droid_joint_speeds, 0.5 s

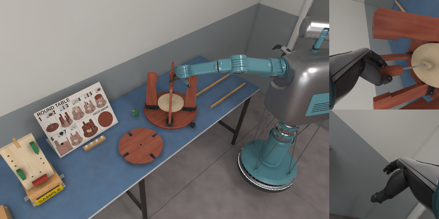R joints 20 18 -9 105 27 -33 -2, 618 -201 137, 63 23 -74, 73 17 67, 84, tips 15 -3 124, 21 96 126, 4 96 125. L joints 46 120 -81 63 11 53 38, 266 792 278, 38 51 -77, -81 58 -1, 25, tips 15 -26 124, 21 -67 126, 4 -65 125. Torso joints 254. Base. Camera -942 1115 1216, 70 -16 -70, -21 -98 2

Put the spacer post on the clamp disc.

[0.00, 0.00, 0.00, 0.00, 0.00, 0.00, 0.00, 0.13, 0.000, 0.000, 0.000, 0.000, 0.000, 0.000, 0.000, 0.000, 0.000, 0.04, -0.03, -0.06, 0.01, 0.02, -0.03, -0.05, 0.89, 0.000, 0.000, 0.000, 0.000, 0.000, 0.000, 0.000, 0.000, 0.000, 0.000, 0.000, 0.000, 0.000]
